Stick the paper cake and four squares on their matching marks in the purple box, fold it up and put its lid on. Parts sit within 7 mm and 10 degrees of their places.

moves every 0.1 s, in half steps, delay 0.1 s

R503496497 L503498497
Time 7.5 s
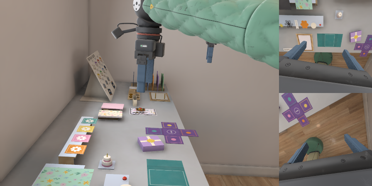C516 R584543573500600500520500598110e710492592 L504545429500600500520500598110e578509328

B502498500
B508491500
B516483500
B522477500
B527472500
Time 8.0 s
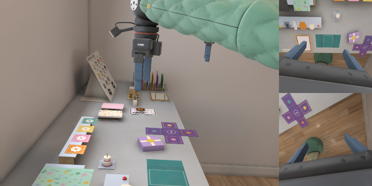C516 R581543578500600500520500598110e708492596 L501545434500600500520500598110e575509332

B529470500
B528470499
B523475499
B518481500
R505492490 B510489500
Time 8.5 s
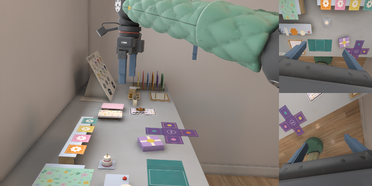C516 R570544597500600499520500598110e698492614 L490545453500600499520501598110e565509349

hold
hold
hold
hold
hold
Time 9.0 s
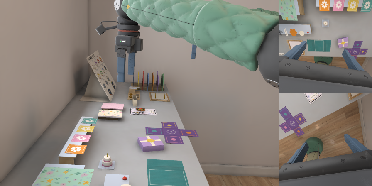C516 R570543597500600500520500598110e696492617 L489545454500600500520500598110e563509352

hold
hold
hold
R503496497
R502498499
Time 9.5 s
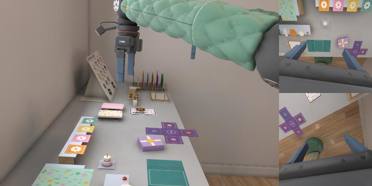C516 R569543598500600500520500598110e695492617 L489545454500600500520500598110e563509352

R499496498500498503500
R499492498501496504500
R499490498501496507500
R496486498502494511500 L503498497
R493484498502492514500
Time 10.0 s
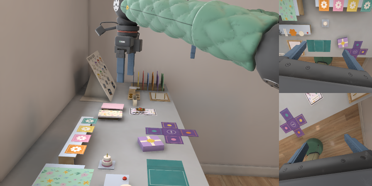C516 R568542598495600500517500599110e697493618 L489545454500600500520500598110e563509353

R492480499503490516500
R490476501505490517500
R487472501504488520500
R486468499505486524500
R486466499505484527500
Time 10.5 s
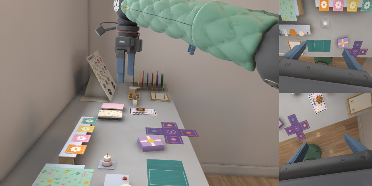C516 R565537599480598502507499600110e700496620 L489545454500600500520500598110e563509353

R484460500508482530500
R483452502511480533500
R484446500512480535500
R486442502512480538500e520526514
R487438503514480541500e525526513
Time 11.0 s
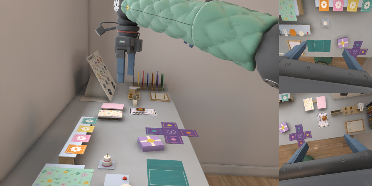C516 R560526600452587504491491599110e707503624 L489545454500600500520500598110e563509353

R490438504517480541500e526530514
R492444507516480539500e522534516
R494446508517482538500e520532514
R495452510518484535500e521528511
R495460510516486534500e519526510
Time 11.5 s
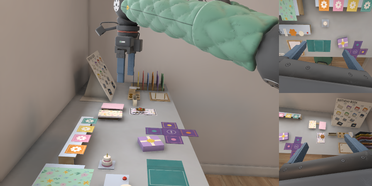C516 R557511602423564504481470594110e717513628 L489545455500600500520500598110e562509353

R496466511515486532500e519526510
R499472511516488531500e518524508
R501478513518488530500e519524507
R499484511517488528500e517524507
R501486510517488528500e515526508
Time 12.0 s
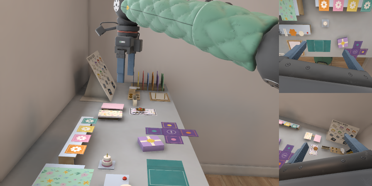C516 R556504607407536501481449584110e725523631 L489545454500600500520500598110e562510353

R502488506518488530500e515528508
R504488502519488531500e514526507
R509488498519486531500e515526505
R510488494519486531500e512524505
R511488491519486531500e508526506
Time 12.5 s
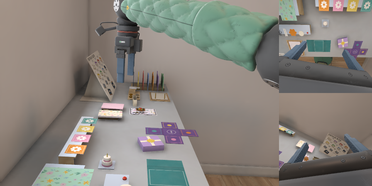C516 R557502608401512494487433573110e730530633 L489545455500600500520500598110e562510353

R514490488522486531500e505532509
R515492487525488534500e504538510
R516490488526488533500e501538510
R519492488529490533500e495540510
R519490491530492535500
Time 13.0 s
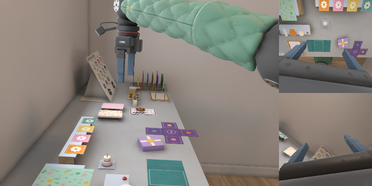C516 R560500606403485482502417555110e733541635 L489545455500600500520500598110e562510353

R518494490536494535500
R515496492537496534500
R511500491540498534500
R509502486542500535500
R507506483542500535500e461566516
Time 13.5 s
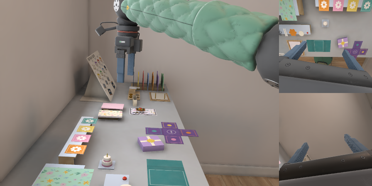C516 R563500604412464469529408524110e732553638 L489545455500600500520500598110e562510353

R503508479544502536500e452564515
R498512470546502534500e448562514
R495516461546500534500e444560512
R493520456546500534500e440558510
R491522450546498534500e437552507 Le493502517
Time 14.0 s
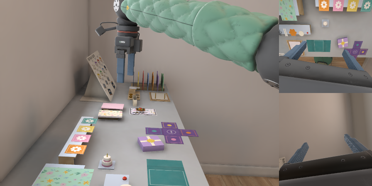C516 R561503597425454452558420487110e723566641 L489545454500600500520500598110e562510353

R490526443547498536500e434548507
R488530428553496539500e423546506
R484534427551494537500e420538503
R485536428549494534500e423528501
R485538425549494534500e428522500
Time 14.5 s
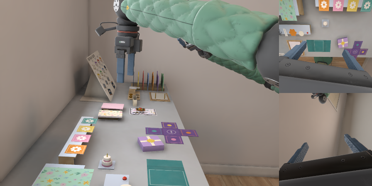C516 R557512581442458430580455460110e708576642 L489545455500600500520500598110e563509353

R482542422552492535500e421518498
R480544422550490533500e419512496
R481548421549490534500e420506493
R482548425549488534500e424502492
R481550426550488533500e423496491
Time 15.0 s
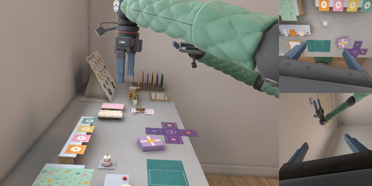C516 R552525561459479411590503458110e691579642 L489545454500600500520500598110e563509353

R479554428550486533500e424494489
R480554432550484533500e426488488
R480552438550484530500e427478487
R481552445549484529500e431476486
R481552451549482529500e433476484
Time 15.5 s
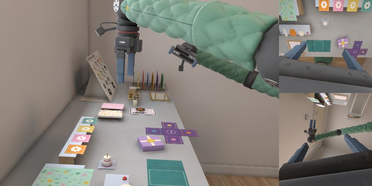C516 R546540544474512404587545482110e673575639 L489546454500600500520500598110e563509352

R480550456548482527500e432476483
R481550461547482526500e438472480
R482548465547480526500e439464479
R483544472544478523500e441462478
R485542476544478520500e442462476
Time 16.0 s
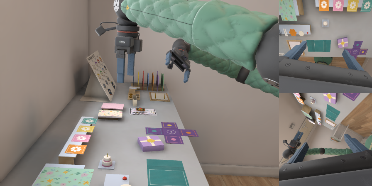C516 R540554533483546413573565521110e659567635 L489545454500600500520500598110e563509352

R486540481541478520500e448460477
R490538485540476518500e450468477
R488534489539476517500e452462476
R489532491537476515500e453462474
R493528495535476512500e459460475
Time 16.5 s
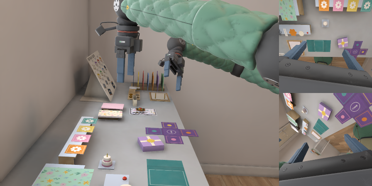C516 R536565530491573432552561559110e648556630 L489545454500600500520500598110e563509352

R494524500533476511500e462462475
R494520502532476509500e466462477
R495518504531478508500e465464475
R495514507529478506500e468464475
R497512508528480505500e470466475
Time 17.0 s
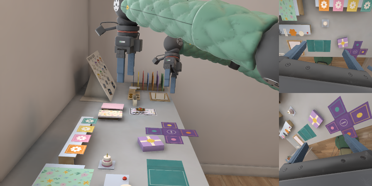C516 R534572531496589455531544584110e641545625 L489545454500600500520500598110e563509353

R496510511528482505500e475468477
R498506513525482504500e475470477
R498502513524484503500e476472479
R499502514523484501500e476476479
R498500513520486501500e479476479
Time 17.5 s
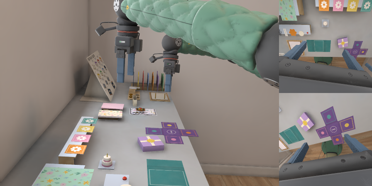C516 R533575534498597477515523596110e637535620 L489545455500600500520500598110e563509353

R498500515517488501500e480478480
R498496513517488501500e481480482
R499496511516490500500e481482482
R499496508514492501500e483484483
R499494508511492501500
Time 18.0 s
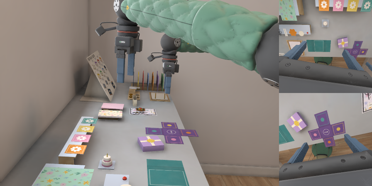C516 R532576539499600493503507600110e635527616 L489545454500600500520500598110e563509353

R501494507510494499500
R502496506507496499500e485492486
R501496502506496500500
R501494502
R502496499503498500500
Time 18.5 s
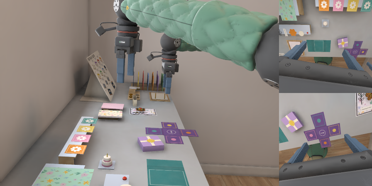C516 R531575541500600499499501600110e635525615 L489545454500600500520500598110e563509353

hold
hold
R502496499
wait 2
R503494497
hold
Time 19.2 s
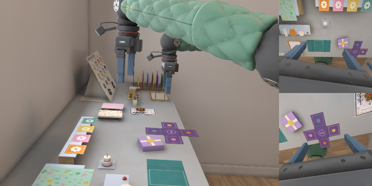C516 R531575541500600500498500600110e635524615 L489545454500600500520500598110e563509353

R503494497
hold
hold
R490502480 L502496475
R476510457500500500491 L502496448
R462518432e431498452 L501498419
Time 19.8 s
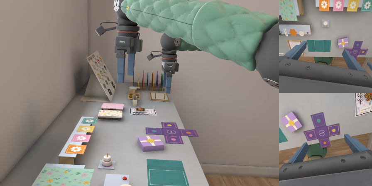C516 R531575540500600499498501600110e633524614 L489545453500600499520501598110e563509351

R453522419e422498441 L502498402
R448524413e415504434 L504496393
R448526413501500502487e414510429 L504496393
R447526416e417512427 L504498395
R446526414e419514422 L504498395
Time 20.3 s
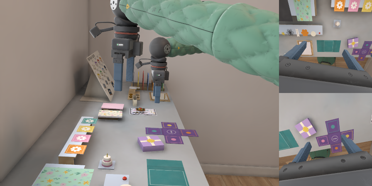C516 R518582519500600500498500600088e616523600 L489545428500600500520500598110e569512332

R446528411e417518418 L505496397
R448526413500502500487e423522418 L503496407
R446526414e423524413 L503494425
R446526414498500501500e428528412 L503496449
R446526414e432528408 L503496476
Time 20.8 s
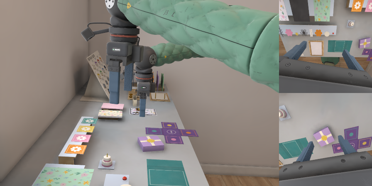C516 R503590496501600501499499600075e598525580 L489545402500600500520500598110e578517315

R447526419498500501488e435530405 L505496496
R446526414
R447524416
R448526413
R447524416501500502485
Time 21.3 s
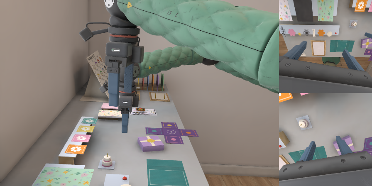C516 R486598470501600500499500600063e580533551 L489545399500600500520500598110e579517313

R454526423e456542392
R460528434e464540401
R477532462
R491534487
R500522503
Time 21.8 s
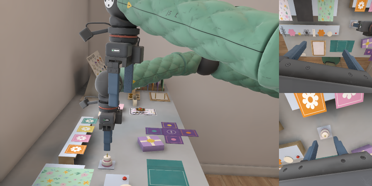C516 R476606453501600501499499600048e574538534 L489545399500600500520500598110e579517313

hold
hold
hold
hold
hold
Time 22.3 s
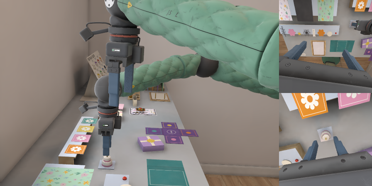C516 R476609453501600501499499600048e573540534 L489545399500600500520500598110e579517313

R502498506 L504494505
hold
hold
hold
R504512502498500501500
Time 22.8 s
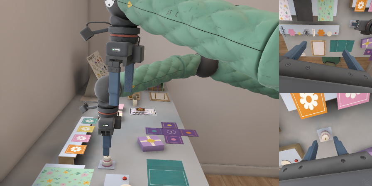C516 R476609454501600501499499600048e573540535 L490545399500600500520500598110e579517313

R504526502
R504536502 L503496503
R504538502498500501497
R504536502
R503528503500500500497
